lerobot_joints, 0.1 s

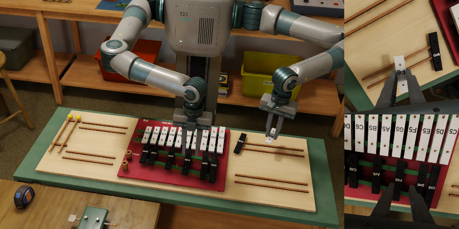R joints 90 6 -92 78 -95 86 72, 662 61 924, 9 0 -100, 0 100 0, 35. L joints 99 64 -105 120 90 -82 37, 506 357 915, -1 0 -100, -31 -95 0, 21. Torso joints 686. Base. Camera 1650 160 1909, -76 -13 -64, -18 98 1
{"right_j1.pos": 89.5, "right_j2.pos": 5.9, "right_j3.pos": -91.9, "right_j4.pos": 77.7, "right_j5.pos": -95.0, "right_j6.pos": 86.5, "right_j7.pos": 72.1, "right_grip.pos": 28, "left_j1.pos": 98.6, "left_j2.pos": 63.7, "left_j3.pos": -105.0, "left_j4.pos": 119.6, "left_j5.pos": 89.6, "left_j6.pos": -82.0, "left_j7.pos": 37.2, "left_grip.pos": 17, "t1.pos": 686.0, "forward.pos": 0.0, "left.pos": 0.0, "turn_left.pos": 0.0}

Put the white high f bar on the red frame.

{"right_j1.pos": 90.4, "right_j2.pos": 17.9, "right_j3.pos": -93.3, "right_j4.pos": 94.7, "right_j5.pos": -100.6, "right_j6.pos": 84.2, "right_j7.pos": 77.7, "right_grip.pos": 28, "left_j1.pos": 98.0, "left_j2.pos": 53.2, "left_j3.pos": -104.3, "left_j4.pos": 120.9, "left_j5.pos": 90.1, "left_j6.pos": -81.0, "left_j7.pos": 23.0, "left_grip.pos": 0, "t1.pos": 685.0, "forward.pos": 0.0, "left.pos": -0.1, "turn_left.pos": 0.0}
